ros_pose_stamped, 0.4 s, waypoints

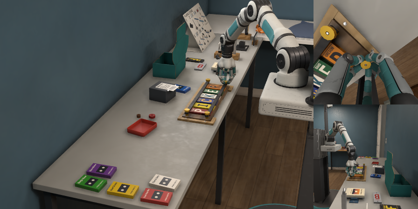R 452 -522 54, 0 0 -100, -99 14 0, 23, tips 0 -19 147, 16 -11 146, 13 14 147, -5 19 147, -19 -4 146. Base. Camera -37 2014 1078, 31 -85 -42, -94 -34 -1
pose: {position: {x: 0.4521, y: -0.5217, z: 0.0541}, orientation: {x: 0.655, y: -0.756, z: 0.000, w: 0.001}}
gripper: {position: 0.0227}
thumb: {thumb_x: 0.0000, thumb_y: -0.0190, thumb_z: 0.1472}
index: {index_x: 0.0156, index_y: -0.0107, index_z: 0.1462}
middle: {middle_x: 0.0128, middle_y: 0.0144, middle_z: 0.1467}
ring: {ring_x: -0.0047, ring_y: 0.0192, ring_z: 0.1469}
little: {little_x: -0.0190, little_y: -0.0039, little_z: 0.1462}
base: {forward: 0.0000, left: 0.0000, turn_left: 0.000}

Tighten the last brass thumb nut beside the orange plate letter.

pose: {position: {x: 0.4520, y: -0.5216, z: 0.0791}, orientation: {x: 0.650, y: -0.760, z: -0.001, w: 0.002}}
gripper: {position: 0.0253}
thumb: {thumb_x: 0.0000, thumb_y: -0.0217, thumb_z: 0.1466}
index: {index_x: 0.0183, index_y: -0.0105, index_z: 0.1453}
middle: {middle_x: 0.0133, middle_y: 0.0171, middle_z: 0.1457}
ring: {ring_x: -0.0083, ring_y: 0.0209, ring_z: 0.1461}
little: {little_x: -0.0218, little_y: -0.0047, little_z: 0.1455}
